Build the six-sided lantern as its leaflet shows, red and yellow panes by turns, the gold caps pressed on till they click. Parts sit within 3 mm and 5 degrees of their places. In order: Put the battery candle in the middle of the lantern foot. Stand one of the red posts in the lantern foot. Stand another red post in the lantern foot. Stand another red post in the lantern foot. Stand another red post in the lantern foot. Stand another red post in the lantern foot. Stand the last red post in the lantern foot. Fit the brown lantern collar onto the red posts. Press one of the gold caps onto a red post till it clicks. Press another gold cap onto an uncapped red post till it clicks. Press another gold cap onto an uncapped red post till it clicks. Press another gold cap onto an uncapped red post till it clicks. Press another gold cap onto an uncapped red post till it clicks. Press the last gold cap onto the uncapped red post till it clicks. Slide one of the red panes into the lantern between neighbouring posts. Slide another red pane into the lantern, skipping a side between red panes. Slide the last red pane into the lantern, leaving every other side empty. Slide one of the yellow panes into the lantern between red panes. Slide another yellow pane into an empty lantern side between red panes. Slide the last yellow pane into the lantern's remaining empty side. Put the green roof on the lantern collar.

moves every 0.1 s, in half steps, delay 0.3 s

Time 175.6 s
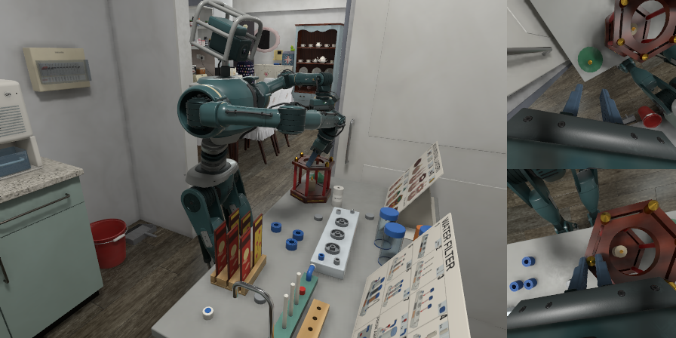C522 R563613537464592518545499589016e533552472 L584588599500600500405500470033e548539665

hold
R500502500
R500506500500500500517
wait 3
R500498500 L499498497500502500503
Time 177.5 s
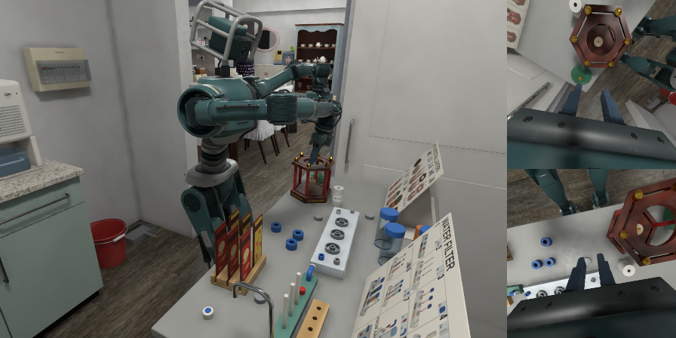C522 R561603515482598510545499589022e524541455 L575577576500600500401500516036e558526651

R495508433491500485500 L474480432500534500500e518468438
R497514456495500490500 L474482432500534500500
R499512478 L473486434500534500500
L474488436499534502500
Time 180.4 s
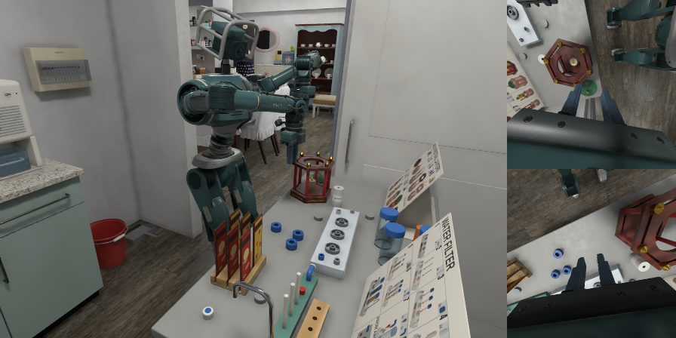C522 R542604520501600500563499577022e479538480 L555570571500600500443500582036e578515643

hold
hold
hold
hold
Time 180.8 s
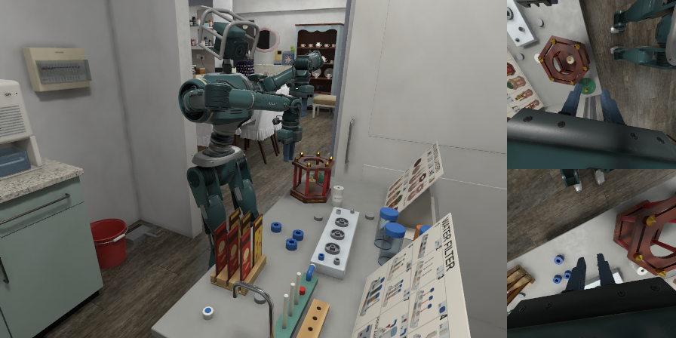C522 R539604525501600500566499575022e475538487 L554570576500600500446500584036e580515647

hold
hold
hold
R494500480498506499500 L507500516
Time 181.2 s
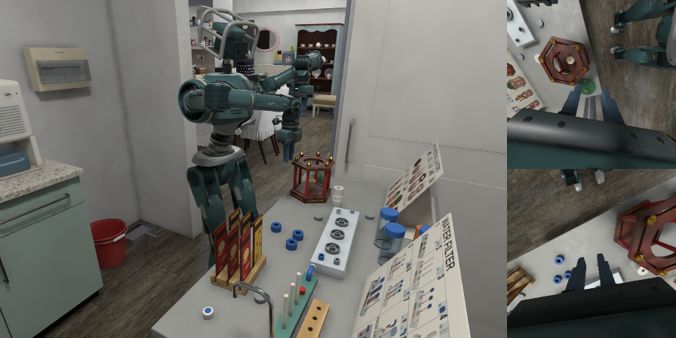C522 R539604524500600500566499575022e475538486 L554570575500600500446500584036e580515646

R484500457498514499500 L514500537
R475500427497524498500 L524500563
R468502409498530496500 L530500580
R463502394495534497500 L534500592
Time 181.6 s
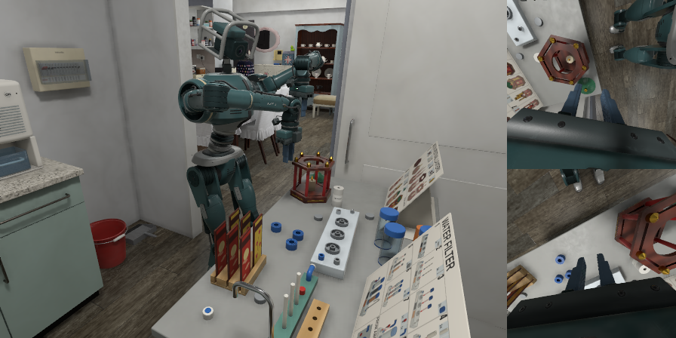C522 R538604521501600500568500573022e474538486 L555571577500600500446500584036e580515648

R462502388495536497500e428502483 L535500598e488534606
R463502387495536497500e435500487 L538500602e480542606
R462502388495536497500 L538498602e475550603
R462502388494538498500 L538498602e469554594
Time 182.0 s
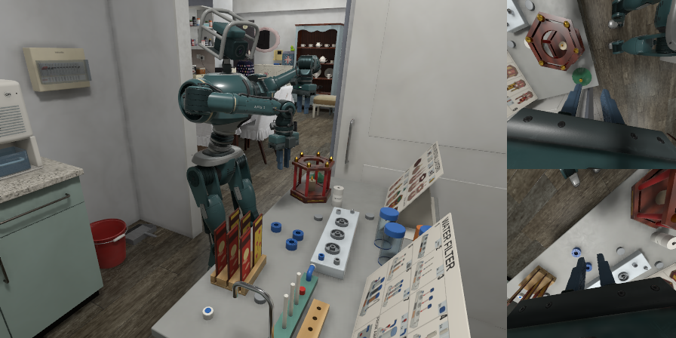C522 R531604502503600497582499557022e461540481 L561570594500600499446501584036e581520665

R460500387494538498500 L536500601e462556590
R460500387491536499500 L535500598
R460502387493536500500 L533500590
R460502387493536500500 L528500572503500499500
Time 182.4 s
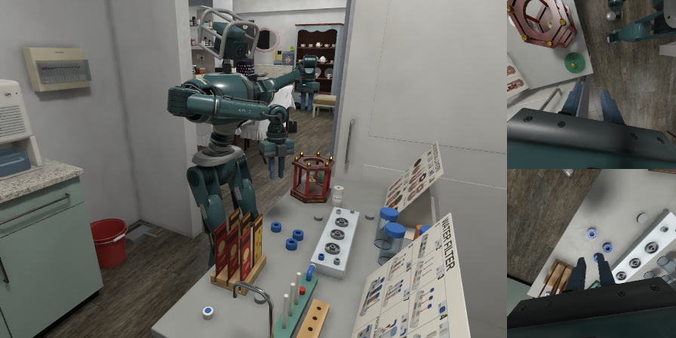C522 R523605479504600493594499533022e448541479 L569570615500600499446501584036e576530686

R462502388494536498500 L520500551
R462502388493536500500e494500501 L510498525
R460502387493536500500e507498500
R460500387493536500500 L502500501
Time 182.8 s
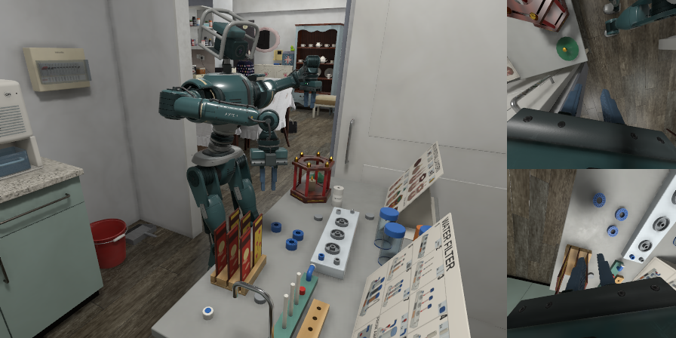C522 R515605456501599488600499507022e442543479 L575570631500600499446500584036e568542701

R459502389493536500500
R461502393492536502500
R464500397493534503500
R472500414494528501500
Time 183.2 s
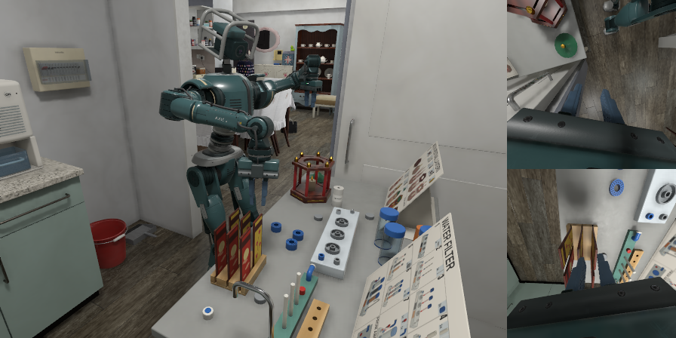C522 R506605433498599484598499481022e442543479 L576570633500600500446500584036e566544702

R480504438494520501500
R490514468496510502500
R497522486
R502520497
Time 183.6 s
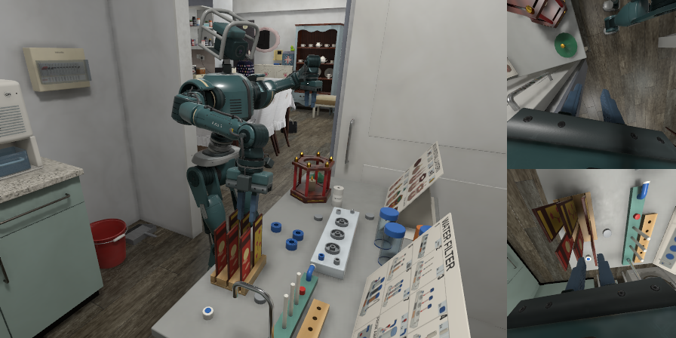C522 R499606413493598482591499460022e452546479 L576570633500600500446500584036e566544702

R501512498
hold
hold
hold
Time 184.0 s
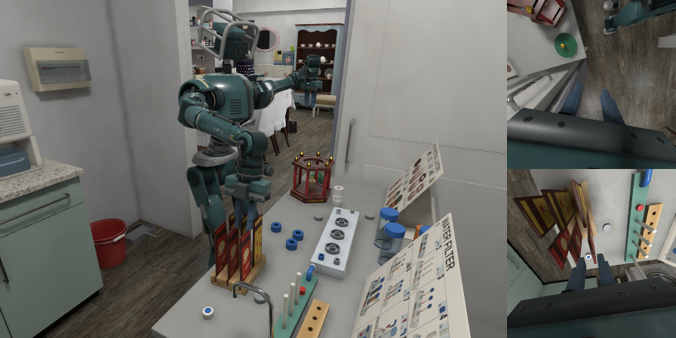C522 R498609410492598481590500457022e456549479 L576570633500600500446500584036e566544702

hold
hold
R503500502
R508500503
R508500503
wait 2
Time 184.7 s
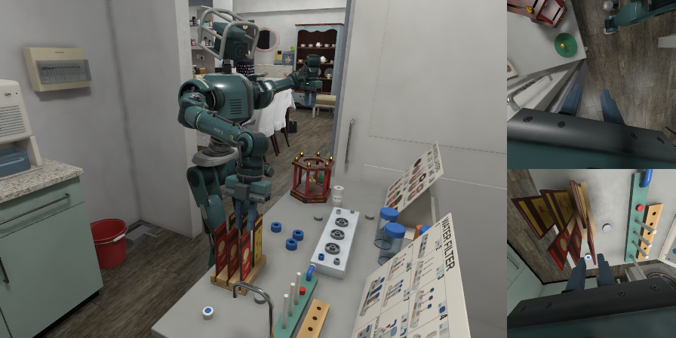C522 R498610410492598481590500457022e456549479 L576570633500600500446500584036e566544702

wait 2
R500516500499502497500
R500532500
R498532499
R500522500e509502501
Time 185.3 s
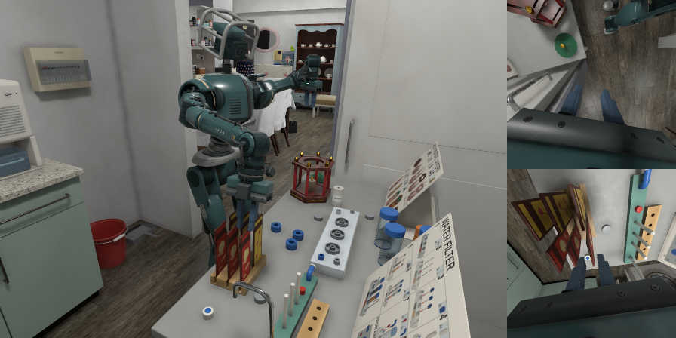C522 R499610411492598481590500457022e457550479 L576570633500600500446500584036e566544702

R500510500e504496500
Re503496499
hold
R500500500500500500478
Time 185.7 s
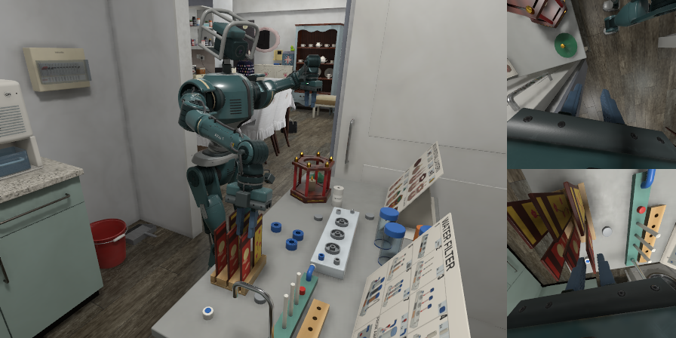C522 R499615410492598481590499456022e457552479 L576570633500600500446500584036e566544702

hold
R500500500
hold
hold
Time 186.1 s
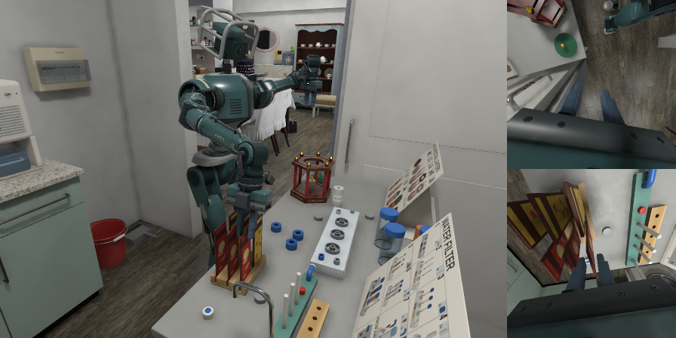C522 R499616410493598481590498457017e457551479 L576570633500600500446500584036e566544702

hold
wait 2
R500478500
R500454500
R500424500
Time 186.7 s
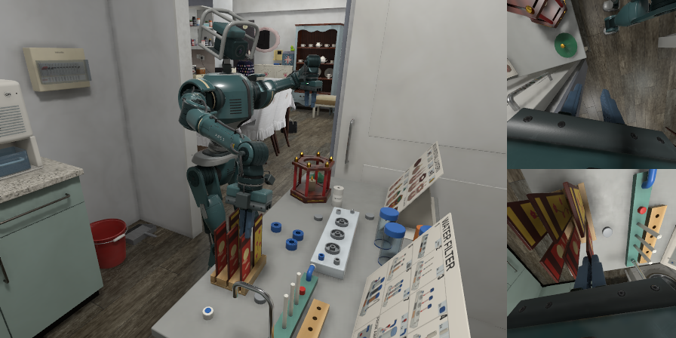C522 R499616411492598481590499457004e457551479 L576570633500600500446500584036e566544702

R500402500
R500388500
R500384500
R500386500
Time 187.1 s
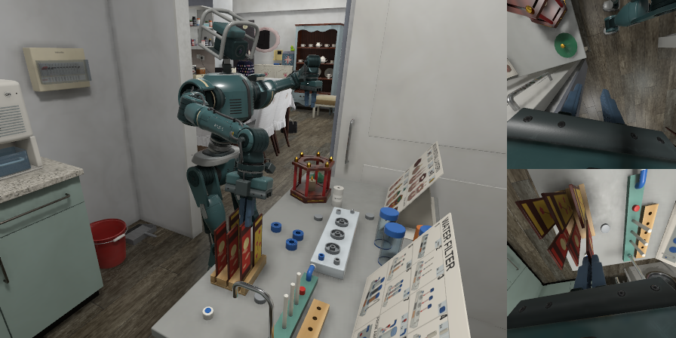C522 R499604411493598481590498457004e456547479 L576570633500600500446500584036e566544702

R501388503
R505402510500496500500
R512424519499490502500
R523452538500486500500e476468504
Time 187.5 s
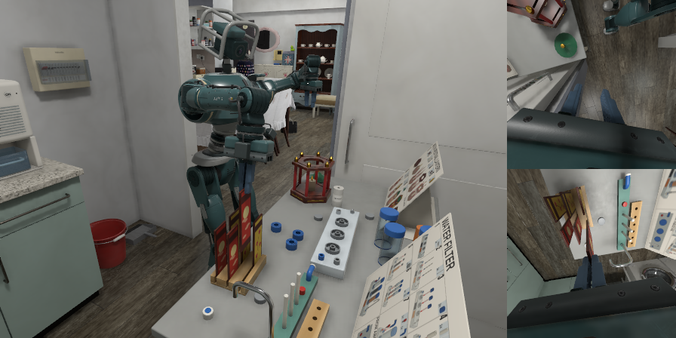C522 R499581411493598481590498457004e458538481 L576570633500600500446500584036e566544702

R536476563500486500500e457474497
R545492585502484501500e450482497
R554498598502482501500e463490498
R558500603501482498500e478492498
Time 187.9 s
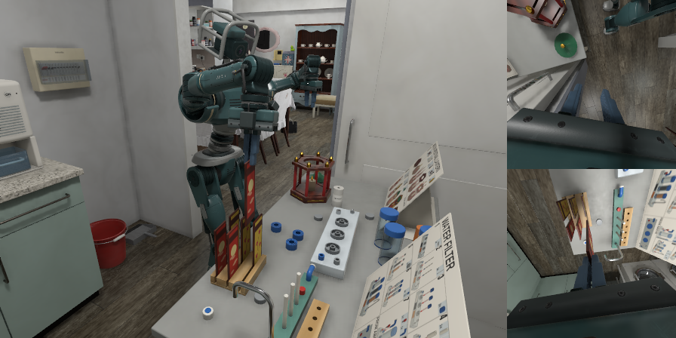C522 R502567417494598480593498464004e460531483 L576570633500600500446500584036e566544702

R559502606501480498500e487492501
R559500606503480499500
R558500603502480501500
R560502604500480500500
